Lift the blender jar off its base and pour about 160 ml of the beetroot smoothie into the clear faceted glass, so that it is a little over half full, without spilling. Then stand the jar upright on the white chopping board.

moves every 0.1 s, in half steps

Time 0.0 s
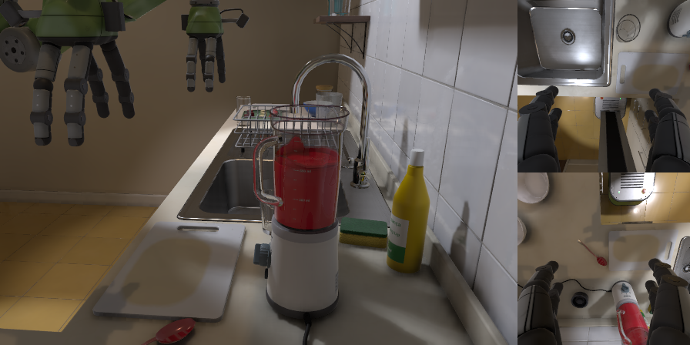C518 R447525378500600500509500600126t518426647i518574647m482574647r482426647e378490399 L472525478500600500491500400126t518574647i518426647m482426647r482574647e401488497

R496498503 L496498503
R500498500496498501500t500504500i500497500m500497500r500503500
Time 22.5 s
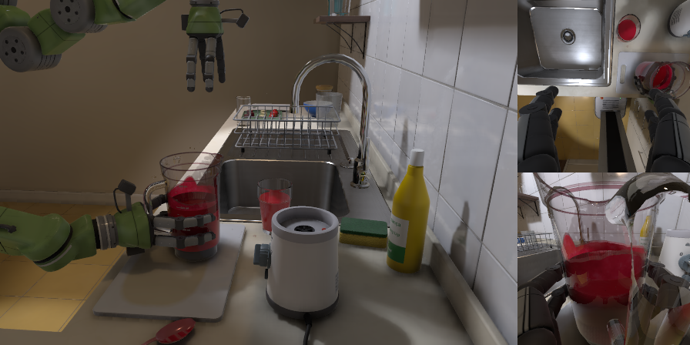C518 R469582432590500543543500410102t518442647i518560648m482557648r482444647e340557413 L472525479500600500491500400126t518574647i518426647m482426647r482574647e401488497

R487498496t500491500i500511499m500507499r500490500
R476496489500498500500t500488500i500518498m500513500r500486500
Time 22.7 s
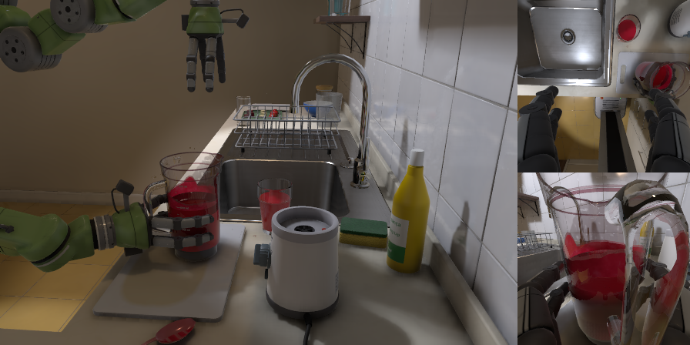C518 R468582431590501544544500410116t518435647i518567648m482562647r482438648e339557413 L472525479500600500491500400126t518574647i518426647m482426647r482574647e401488497

R457492480500494500500m500511499r500489499
R439488471498492502500i500503499r500494499
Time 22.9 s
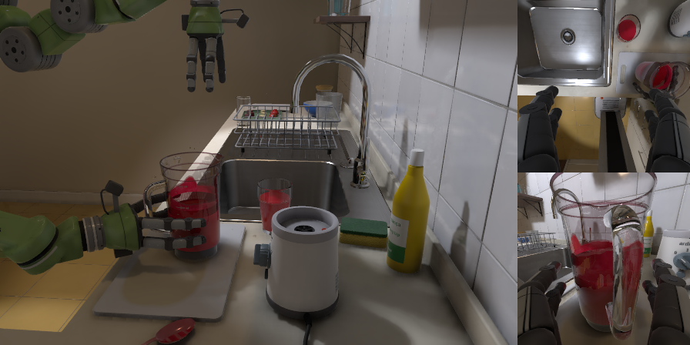C518 R463581429589501546546500411126t518429647i518578646m482569647r482431647e336557413 L472525479500600500491500400126t518574647i518426647m482426647r482574647e401488497

R426482463499486504500t500499500i500494500
R419476462497480505500m500501500
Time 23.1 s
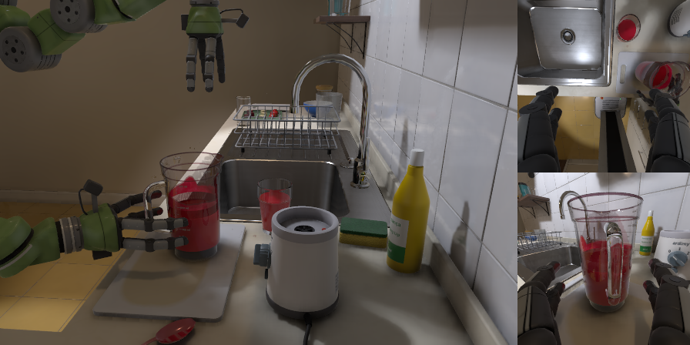C518 R455579425586503551551501414126t518429647i518572647m482570646r482429647e330556414 L472525479500600500491500400126t518574647i518426647m482426647r482574647e401488497

R424474463495476505500
R434474468495476507500
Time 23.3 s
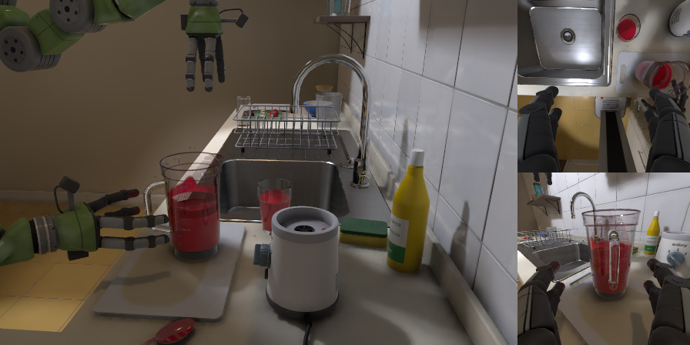C518 R446577421581506558558500418126t518429647i518571646m482571647r482429647e327555415 L472525479500600500491500400126t518574647i518426647m482426647r482574647e401488497

R454480477497482505500
R472486486498488502500
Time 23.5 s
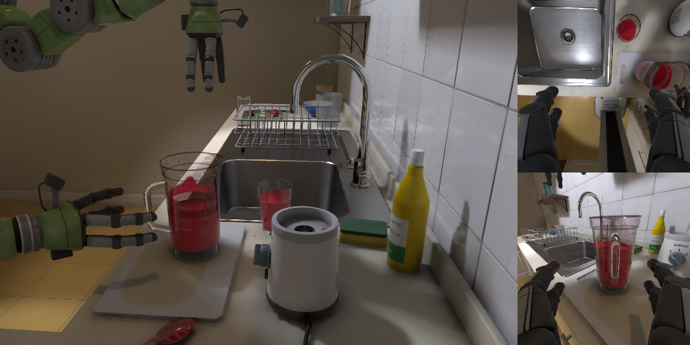C518 R442575419578508562562500422126t518429647i518571646m482571647r482429647e326554416 L472525479500600500491500400126t518574647i518426647m482426647r482574647e402488497

R487492494
R496496499
